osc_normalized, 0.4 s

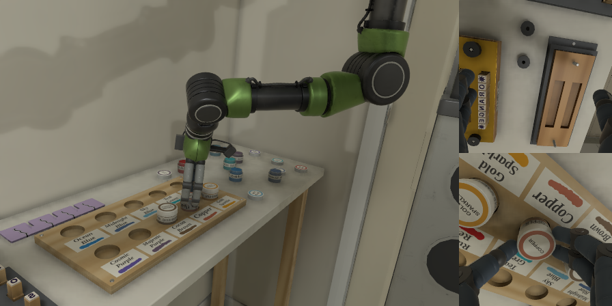R 365 -26 46, 3 10 -99, -64 76 6, 36, tips 0 -27 144, 12 26 147, -12 25 146. L 409 640 118, -7 -8 -99, -100 -5 7, 126, tips 0 75 145, 12 -74 147, -12 -74 147. Base. Camera -63 523 378, 49 -81 -31, -84 -54 8

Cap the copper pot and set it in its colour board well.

[0.048, -0.079, 0.181, -0.007, 0.004, -0.020, 0.30, 0.000, -0.026, 0.001, 0.000, 0.028, 0.001, 0.000, 0.031, 0.001, 0.000, 0.000, 0.000, 0.000, 0.000, 0.000, -1.00, 0.000, 0.000, 0.000, 0.000, 0.000, 0.000, 0.000, 0.000, 0.000, 0.000, 0.000, 0.000]
